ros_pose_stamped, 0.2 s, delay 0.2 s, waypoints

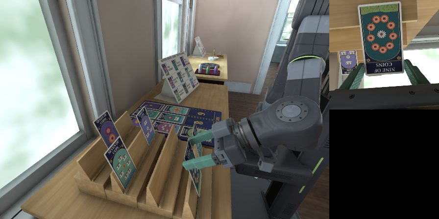R 383 411 177, 83 -1 -56, 2 100 0, 80. Base. Camera 375 724 467, 21 -85 -48, -97 -24 0
pose: {position: {x: 0.3827, y: 0.4108, z: 0.1769}, orientation: {x: 0.008, y: 0.884, z: -0.004, w: 0.468}}
gripper: {position: 0.0796}
base: {forward: 0.0000, left: 0.0000, turn_left: 0.000}

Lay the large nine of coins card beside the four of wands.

pose: {position: {x: 0.3852, y: 0.3187, z: 0.2069}, orientation: {x: 0.016, y: 0.938, z: -0.005, w: 0.346}}
gripper: {position: 0.0774}
base: {forward: 0.0005, left: 0.0008, turn_left: 0.001}
